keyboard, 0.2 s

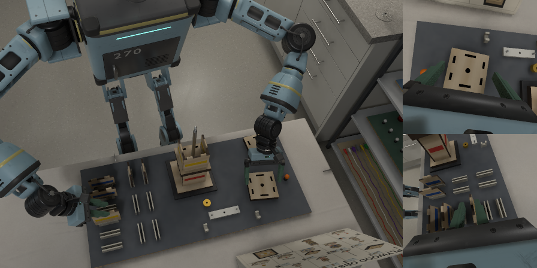R -234 1119 412, 65 74 18, 26 0 -97, 22. L 301 1184 562, 5 84 -54, -99 -1 -11, 110. Base. Camera 1250, 6 84 53, 100 -7 0

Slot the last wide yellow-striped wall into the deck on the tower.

R> f8
